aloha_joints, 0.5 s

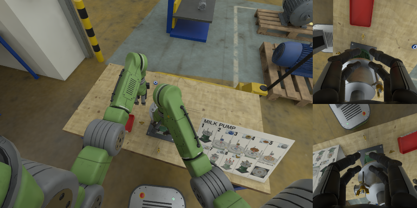R joints -32 -20 64 74 107 163 74, 400 2 1014, 1 1 -100, 43 91 1, 18, tips 19 -17 147, 18 17 147, -18 17 147, -18 -17 147. L joints -8 0 77 25 135 126 -35, 559 133 1008, 1 0 -100, 100 2 1, 18, tips 19 17 146, 18 -17 147, -18 -17 147, -18 17 147. Torso joints 819. Base. Head 6 56. Camera 104 8 1654, 56 5 -83, 10 -100 0
[-0.137, 0.005, 1.336, 0.432, 2.362, 2.199, -0.618, 0.14, 0.019, 0.017, 0.146, 0.018, -0.017, 0.147, -0.018, -0.017, 0.147, -0.018, 0.017, 0.147, -0.557, -0.340, 1.118, 1.290, 1.867, 2.843, 1.290, 0.15, 0.019, -0.017, 0.147, 0.018, 0.017, 0.147, -0.018, 0.017, 0.147, -0.018, -0.017, 0.147, 0.819, 0.000, 0.000, 0.000, 0.097, 0.975]

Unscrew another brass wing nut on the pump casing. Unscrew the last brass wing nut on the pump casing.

[-0.264, 0.388, 1.191, 0.277, 2.262, 2.360, -0.775, 0.14, 0.019, 0.017, 0.147, 0.018, -0.017, 0.147, -0.018, -0.017, 0.147, -0.018, 0.017, 0.147, -0.435, -0.319, 1.533, 0.855, 1.822, 2.890, 1.940, 0.15, 0.019, -0.017, 0.147, 0.018, 0.018, 0.147, -0.018, 0.017, 0.147, -0.018, -0.018, 0.147, 0.818, 0.000, 0.000, 0.000, 0.096, 0.975]
